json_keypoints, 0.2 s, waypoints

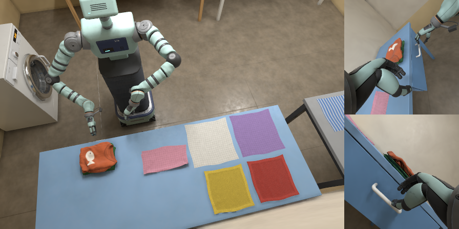R 538 -256 765, 61 1 -79, 79 0 61, 26, tips 13 20 104, 18 58 105, 3 59 105. L 536 25 922, 4 3 -100, -58 82 0, 29, tips 13 -19 104, 18 -61 105, 4 -61 105. Base. Camera 1148 167 2147, -42 9 -90, 21 98 0
{"right": {"points": [464.8, -256.2, 859.6, 519.9, -255.6, 750.6, 556.2, -255.5, 778.7], "thumb": [12.7, 20.0, 104.5], "index": [18.0, 58.5, 105.4], "middle": [3.3, 58.5, 105.4]}, "left": {"points": [531.5, 21.6, 1042.0, 521.9, 45.3, 922.2, 550.3, 5.2, 922.1], "thumb": [12.6, -18.8, 104.1], "index": [18.2, -60.5, 105.0], "middle": [3.6, -60.6, 105.4]}, "base": [0.0, 0.0, 0.000]}

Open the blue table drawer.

{"right": {"points": [474.9, -255.6, 843.8, 529.7, -255.0, 734.6, 566.4, -255.0, 762.8], "thumb": [12.6, 20.0, 104.4], "index": [17.9, 58.6, 105.8]}, "left": {"points": [531.7, 21.6, 1041.9, 522.1, 45.3, 922.1, 550.6, 5.1, 922.0], "thumb": [12.7, -18.6, 104.1], "index": [18.2, -60.6, 105.0], "middle": [3.6, -60.7, 105.4]}, "base": [0.0, -0.1, 0.000]}
